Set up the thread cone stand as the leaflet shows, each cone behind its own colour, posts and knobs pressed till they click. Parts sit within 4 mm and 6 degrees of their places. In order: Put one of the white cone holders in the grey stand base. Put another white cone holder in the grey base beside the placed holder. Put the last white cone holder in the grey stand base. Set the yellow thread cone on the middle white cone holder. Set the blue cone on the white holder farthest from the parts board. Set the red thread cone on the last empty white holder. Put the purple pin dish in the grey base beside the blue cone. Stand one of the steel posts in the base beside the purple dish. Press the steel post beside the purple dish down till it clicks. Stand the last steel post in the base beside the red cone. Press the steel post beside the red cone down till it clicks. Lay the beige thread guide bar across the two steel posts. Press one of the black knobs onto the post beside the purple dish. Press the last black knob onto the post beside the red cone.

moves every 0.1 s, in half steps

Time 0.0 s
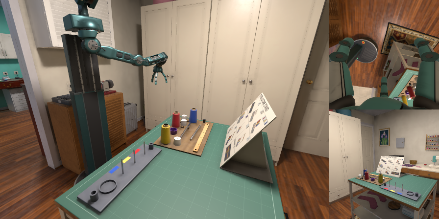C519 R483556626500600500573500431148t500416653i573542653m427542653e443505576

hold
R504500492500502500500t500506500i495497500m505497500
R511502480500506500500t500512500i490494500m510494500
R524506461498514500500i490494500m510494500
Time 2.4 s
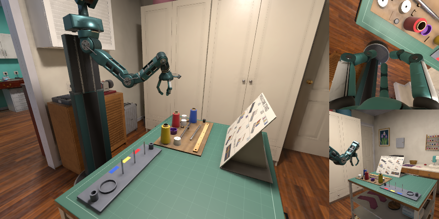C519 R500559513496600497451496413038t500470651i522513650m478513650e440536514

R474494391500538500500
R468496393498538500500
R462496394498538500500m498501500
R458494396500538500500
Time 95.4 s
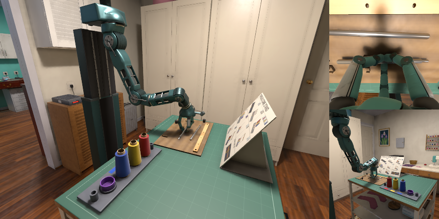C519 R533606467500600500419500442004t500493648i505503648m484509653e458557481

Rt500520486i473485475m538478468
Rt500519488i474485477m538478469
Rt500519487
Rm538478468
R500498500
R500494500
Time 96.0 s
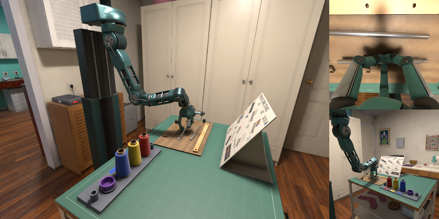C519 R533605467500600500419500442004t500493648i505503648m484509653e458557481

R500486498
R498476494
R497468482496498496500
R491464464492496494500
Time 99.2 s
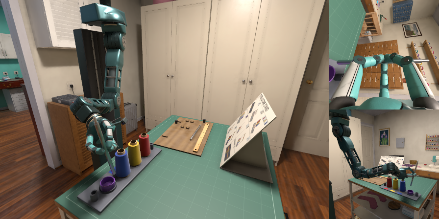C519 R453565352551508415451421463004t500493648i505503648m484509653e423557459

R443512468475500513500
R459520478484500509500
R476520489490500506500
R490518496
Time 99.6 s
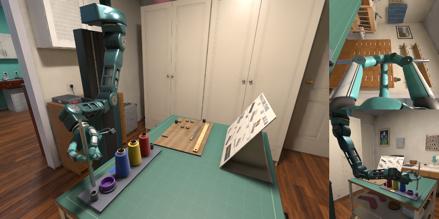C519 R444568347552500414457414474004t500493648i505503648m484509653e419555456

R498514500
hold
hold
R502500500
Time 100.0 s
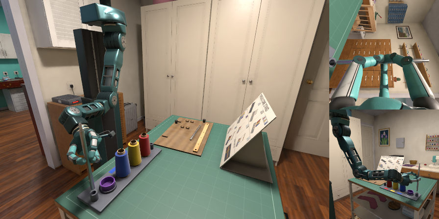C519 R444570346552500414457413474004t500493648i505503648m484509653e419555456

hold
hold
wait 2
R496508506498500498500
R494516510496500498500
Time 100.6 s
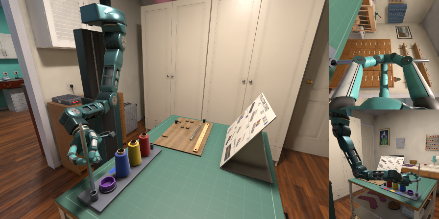C519 R443571347552499414456414475004t500493648i505503648m484509653e419555456

R496520510496500498500
R498516506
R500514502
R500512500
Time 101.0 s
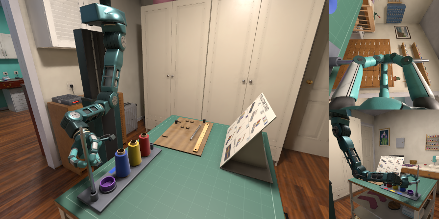C519 R443574348551497414456413477004t500493648i505503648m484509653e419556458

hold
hold
R502504500502500500500
R502498500
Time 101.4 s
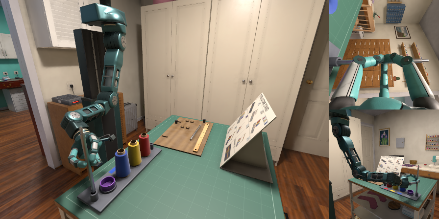C519 R443574348551497414456413477004t500493648i505503648m484509653e419556458

R502492500
R500488500
R500488500
R500492502
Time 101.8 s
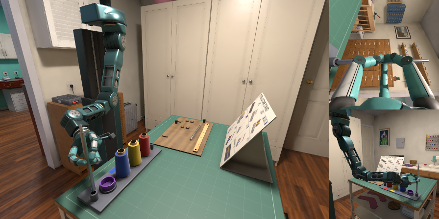C519 R443572348551497414456414476004t500493648i505503648m484509653e419556458

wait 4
R500498500
hold
hold
hold
R500508498
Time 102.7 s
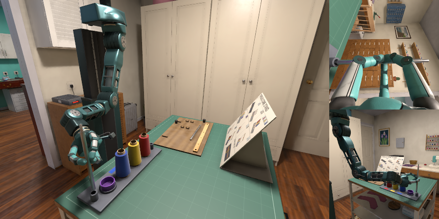C519 R443572348551497414456414476004t500493648i505503648m484509653e419556458

R500514498498500500500
R502516498
R502514500
R500508500
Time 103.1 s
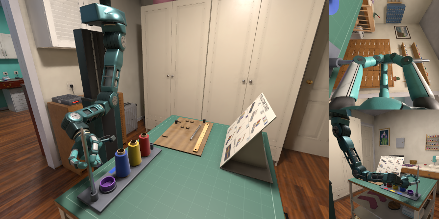C519 R443575348551496414456413477004t500493648i505503648m484509653e419556457

hold
R500500500i475485477m537478469
hold
R500502500
R500514500
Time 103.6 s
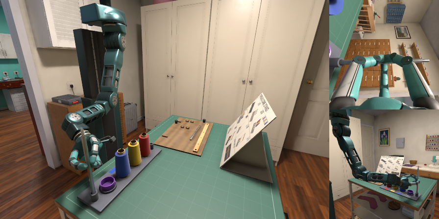C519 R443575348552496414456413477004t500493648i505503648m484509653e419556457

R500524500
R500524502
R500518502
R500510500
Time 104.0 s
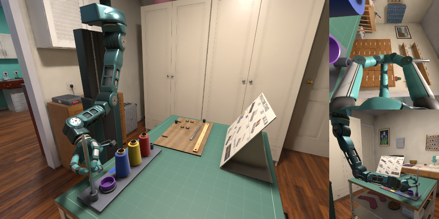C519 R443580348551496414456413477004t500493648i505503648m484509653e419555457

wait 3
Rt500516490i478487481m535480473
Rt500503497i491495493m521488486
Rt500488503i509505502m502499497
Rt500483504i515509504m495503499
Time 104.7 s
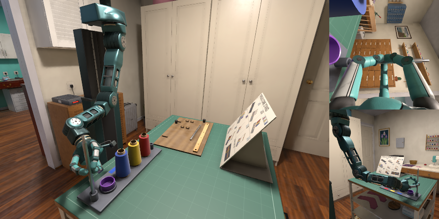C519 R443580348551496414456413477007t500491648i506504648m483510653e419555457

Rt500482505i517510505
Ri515509504m495503500
Rt500497501i506503501m498501500
Rt500501500i500500501
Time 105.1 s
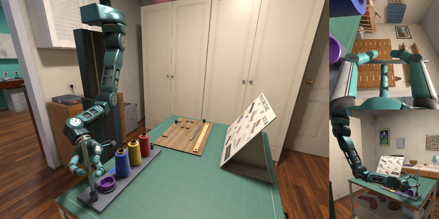C519 R443580348551496414456413477035t500474653i523513653m479512652e419555457

Ri497499500
hold
hold
hold
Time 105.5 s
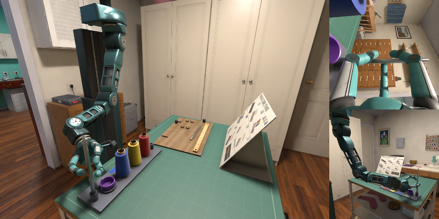C519 R443580348551496414456413477032t500476652i521512653m479512652e419555457

R496500510
R489500518
R481496523504502498500
R477490523508506496500
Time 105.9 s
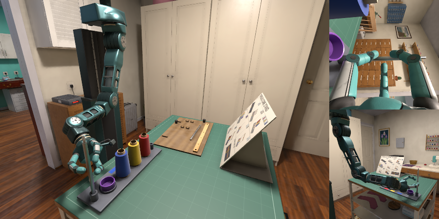C519 R441580350551497414455414476032t500476652i521512653m479512652e419557460

R477486521516510493500
R477480513522512489500
R480476505527514485500
R480476501529518485500t500502500i498499500m502499501
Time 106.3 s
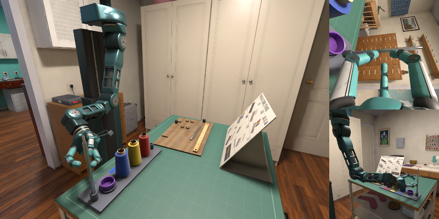C519 R436576354544507410447422468032t500476652i521512653m479512652e419558463

R480478501531520487500t500503499i495497498m503498499
R480478501531522487500t500509496i488493494m511494495
R482480497531522487500t500501500i499500500m501500500
R482480491531522487500i503502501
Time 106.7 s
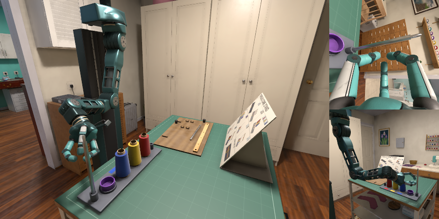C519 R432572354531524408434435461017t500482650i513508649m486508650e419558463

R485478483531522487500
R489476478529524487500t500498501
R491476476529524487500i501501501
R493476480529524487500
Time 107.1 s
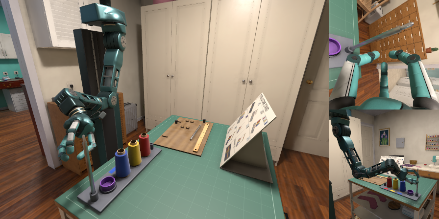C519 R429568350519541411422450461027t500478652i519511652m481511652e418555456

R493474484527526487500
R495474486526526489500
R494472488526526489500
R494470490526528489500
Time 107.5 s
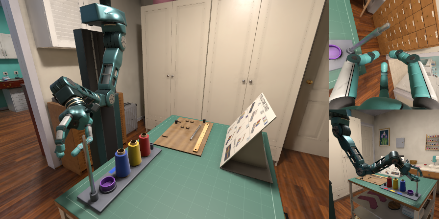C519 R427563347507557418412465468028t500478652i519511653m481511652e418551448

R496470494525528487500
R498470498525528487500
R500468502524528489500
R502464504524528489500
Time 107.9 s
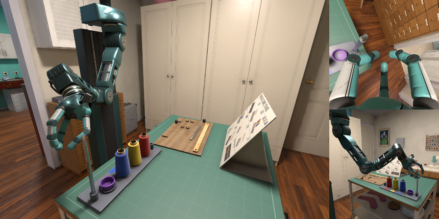C519 R426557346497570429404477482028t500478652i519511653m481511652e419546441

R504464506522530489500
R504466506520528489500
R504480504514518493500
hold
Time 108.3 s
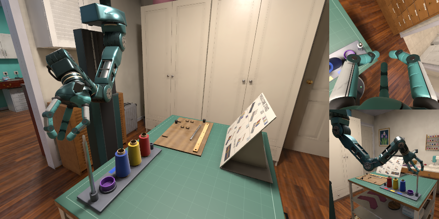C519 R427551348490580441401486497028t500478652i519511653m481511652e420541435

R500500502
hold
R500496502500502498500
R504484504508512494500
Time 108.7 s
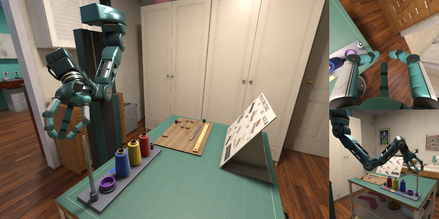C519 R427551348490581442401487498028t500478652i519511653m481511652e420541435

R506470508516524491500
R510466510520530489500
R512472508521530487500
R514480503521530487500
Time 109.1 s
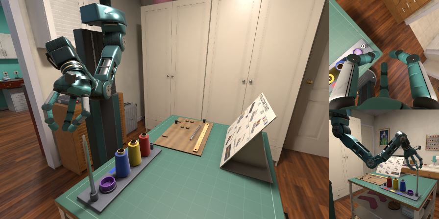C519 R428545350487588455401494516028t500478652i519511653m481511652e422535429

R514488497519530487500
R514494493519530487500
R516498489519530487500
R518498489519530487500
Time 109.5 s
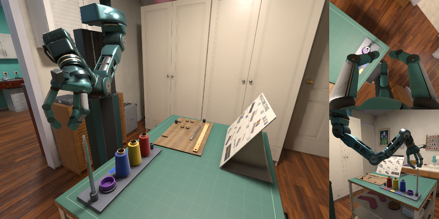C519 R431543349488595471407499537028t500478652i519511653m481511652e424529424

R520498489519530487500
R520496491519530487500
R522496491516532489500
R524496491516532489500
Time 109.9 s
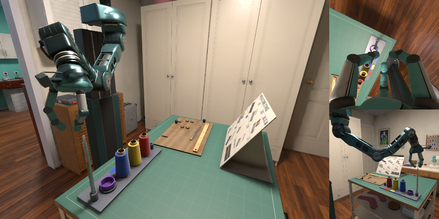C519 R436543348492599486418501557028t500478652i519511653m481511652e426523420

R526496491516530489500
R524496491514526489500
R520500493510522490500
R512504496506514494500
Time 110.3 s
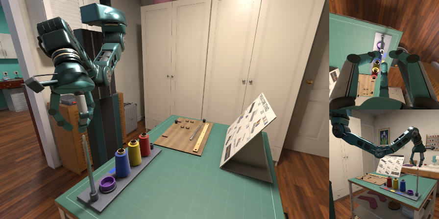C519 R441543346499600498430500572028t500478652i519511653m481511652e428518417

R508504498504508498500
R504502500
R502502500
hold
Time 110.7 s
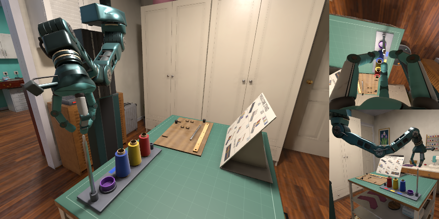C519 R442543346499600500433500574028t500478652i519511653m481511652e429517417

hold
R500500500500500498500
hold
hold
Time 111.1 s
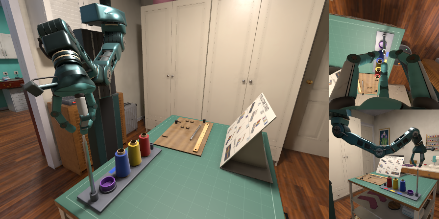C519 R442544346500600500433500574028t500478652i519511653m481511652e429517417

R500514502
R502528502
R502540502
R502546502
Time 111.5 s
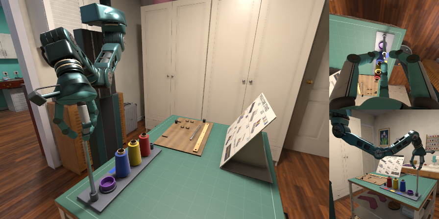C519 R442548346500600500433500574028t500478652i519511653m481511652e429520418

R500546502
R500540500
R500530500
R500524500
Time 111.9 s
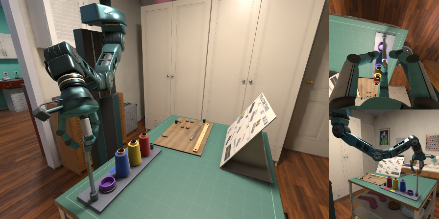C519 R442557346500600500433500574028t500478652i519511653m481511652e429524420

hold
R500504500
hold
Rt500505500i495497500m504498500
hold
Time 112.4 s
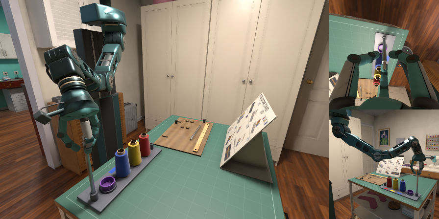C519 R442559346500600500433500574024t500480652i518510653m482510652e429524421

Rt500505500m504498500
Rt500505500i495497500m504497500
Rt500505500i495497500m504498500
Rt500505500i495497500m504497500
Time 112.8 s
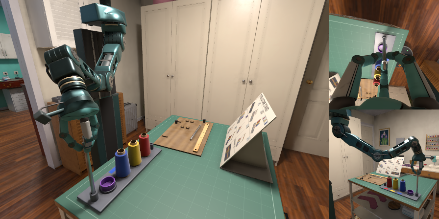C519 R442559346500600500433500574012t500486652i512507653m487508653e429524421

Rt500505500i495497500m505497500
Rt500503500m505497500
Rt500511494i485491490m514492491
Rt500522485i471483476m528484477
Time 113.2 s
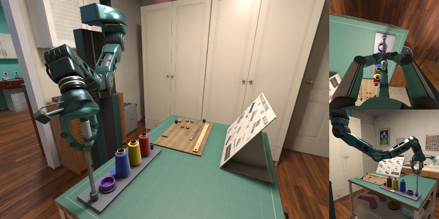C519 R442558346500600500433500574008t500488653i510506654m489506654e429524421

Rt500530477i463478463m536479464
Rt500529479i464479465m536479466
Rm535480467
Ri465480466
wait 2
R500508500
R500516498
